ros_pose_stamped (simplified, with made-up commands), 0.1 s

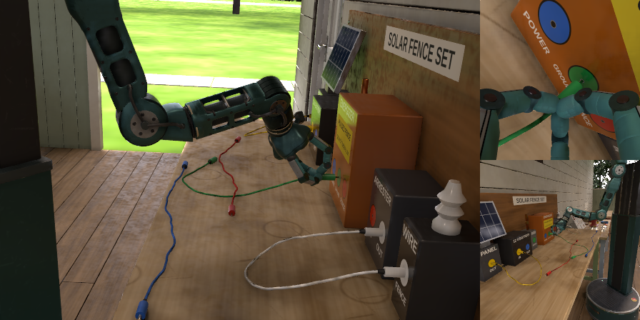R 507 -286 74, 42 -54 -73, -46 -82 34, 1, tips 0 -10 137, 4 2 134, -10 6 137. Base. Camera -493 -763 469, 77 55 -32, 59 -81 5
pose: {position: {x: 0.5068, y: -0.2857, z: 0.0741}, orientation: {x: 0.912, y: -0.180, z: 0.279, w: 0.243}}
gripper: {position: 0.0007}
thumb: {thumb_x: 0.0000, thumb_y: -0.0099, thumb_z: 0.1375}
index: {index_x: 0.0041, index_y: 0.0024, index_z: 0.1337}
middle: {middle_x: -0.0098, middle_y: 0.0056, middle_z: 0.1373}
base: {forward: 0.0000, left: 0.0000, turn_left: 0.000}

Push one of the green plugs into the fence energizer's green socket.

pose: {position: {x: 0.5096, y: -0.2906, z: 0.0751}, orientation: {x: 0.911, y: -0.180, z: 0.280, w: 0.244}}
gripper: {position: 0.0073}
thumb: {thumb_x: 0.0000, thumb_y: 0.0091, thumb_z: 0.1225}
index: {index_x: -0.0128, index_y: -0.0076, index_z: 0.1178}
middle: {middle_x: 0.0112, middle_y: -0.0064, middle_z: 0.1163}
base: {forward: 0.0001, left: 0.0000, turn_left: 0.000}
